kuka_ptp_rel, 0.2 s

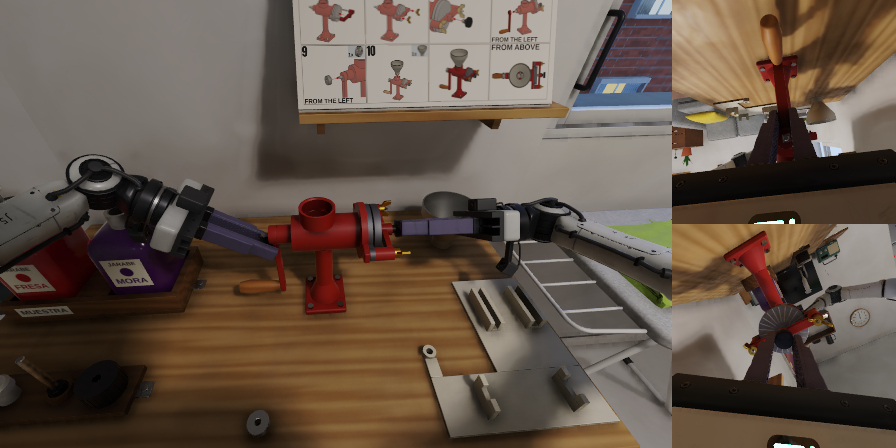R joints 65 50 -77 63 -7 77 -69, 539 -165 162, 2 100 1, -82 2 57, 28. L joints 72 42 -70 78 -54 66 -67, 544 69 134, 0 -84 -54, 100 -1 1, 17. Torso joints 354. Base. Head -6 38. Camera 156 -8 478, 79 -8 -61, -10 -100 0

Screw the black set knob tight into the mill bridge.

R: GRIP(45.7)
L: PTP_REL {A1 -0.01, A2 -0.01, A3 0.01, A4 -0.06, A5 0.02, A6 0.03, A7 -0.04}
L: GRIP(46.3)
